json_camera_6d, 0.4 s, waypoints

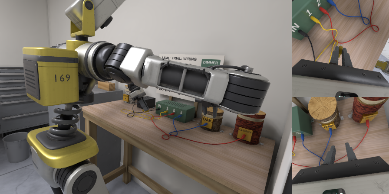R 296 76 738, 27 77 57, 76 20 -62, 32. L 1 69 946, 48 87 0, -33 19 -93, 12. Base. Camera 352, 7 -97 -22
{"right": {"position": [0.296, 0.076, 0.738], "rotation": [0.593, -0.601, 0.535, 0.760, 0.199, -0.619], "gripper": 0.032}, "left": {"position": [0.001, 0.069, 0.946], "rotation": [0.811, -0.448, -0.376, -0.327, 0.185, -0.927], "gripper": 0.012}, "base": [0.000, 0.000, 0.000]}

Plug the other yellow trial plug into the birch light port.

{"right": {"position": [0.296, 0.076, 0.738], "rotation": [0.594, -0.601, 0.535, 0.760, 0.198, -0.620], "gripper": 0.032}, "left": {"position": [-0.081, 0.034, 1.054], "rotation": [0.850, -0.526, -0.024, 0.116, 0.231, -0.966], "gripper": 0.000}, "base": [0.000, 0.000, 0.000]}
